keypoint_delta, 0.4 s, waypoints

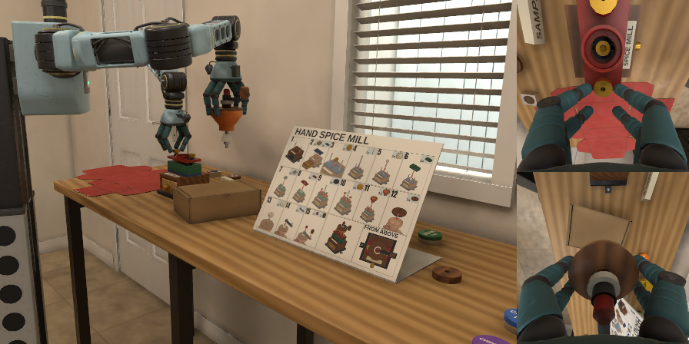R -89 104 1295, 0 100 0, 75 0 67, 76, tips 19 -45 131, 19 47 131, -19 47 131, -19 -45 131. L -290 251 1551, -5 100 6, -75 0 -66, 28, tips 18 22 131, 19 -22 131, -19 -22 131, -19 22 131. Base. Camera 406, 0 21 98, 100 -1 0

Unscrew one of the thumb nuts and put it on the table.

R500499500510499510489499490t500527496i505456491m504457491r504541491 L497501497522500497468500485t500494499i500509498m500508499r500493499 B500500500
